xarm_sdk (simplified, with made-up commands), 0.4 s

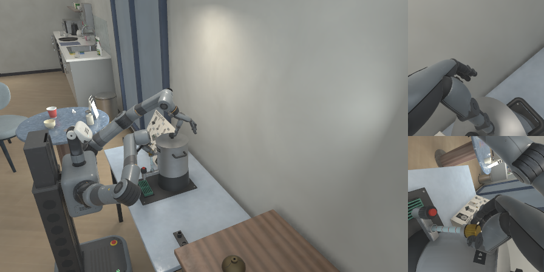R 431 19 272, 53 18 -83, -32 95 0, 21, tips 16 27 123, 25 66 124, 6 65 124, -13 42 57. L 631 -24 380, 0 0 -100, -100 0 0, 96, tips 17 13 122, 29 -106 123, 6 -107 125, -18 -107 121. Base. Camera 174 -1391 1115, 34 82 -46, 93 -38 2
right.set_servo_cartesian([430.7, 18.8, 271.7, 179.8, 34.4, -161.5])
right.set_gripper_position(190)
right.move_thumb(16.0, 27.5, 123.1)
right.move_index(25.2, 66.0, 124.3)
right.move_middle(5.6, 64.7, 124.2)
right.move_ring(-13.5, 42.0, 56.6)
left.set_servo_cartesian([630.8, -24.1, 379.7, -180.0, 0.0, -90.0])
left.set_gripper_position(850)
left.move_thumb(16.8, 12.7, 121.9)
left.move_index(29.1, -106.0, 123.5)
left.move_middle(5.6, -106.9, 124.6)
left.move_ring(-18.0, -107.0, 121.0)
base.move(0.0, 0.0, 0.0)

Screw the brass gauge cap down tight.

right.set_servo_cartesian([431.6, 20.5, 270.5, 180.2, 34.6, -190.5])
right.set_gripper_position(57)
right.move_thumb(18.9, 40.5, 120.1)
right.move_index(25.2, 59.7, 123.0)
right.move_middle(5.6, 59.8, 122.2)
right.move_ring(-13.4, 42.3, 56.3)
left.set_servo_cartesian([631.4, -23.8, 379.4, -180.0, -0.1, -90.0])
